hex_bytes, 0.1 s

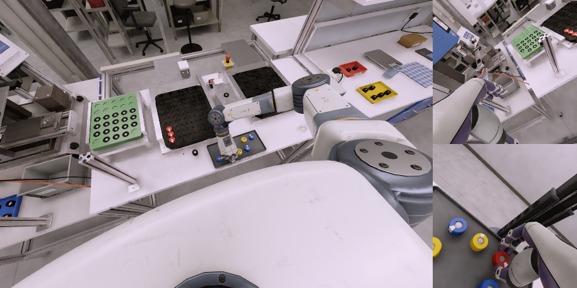R 65 662 297, 0 100 1, 44 1 -90, 22, tips 15 27 124, 24 65 125, 6 65 125, -10 40 63, -21 39 57. L -500 280 -155, 0 100 0, 39 0 -92, 96, tips 15 12 123, 21 -106 124, 4 -106 125, -13 -107 122, -28 -104 102. Base. Head -23 62. Camera 1537, 0 88 47, 100 0 0

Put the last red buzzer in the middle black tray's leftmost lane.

800800792800800800EBC8008008008008008008008008008008008008038077F1800800800800800800000800800800800800800800800800800800800800800800800800800800800
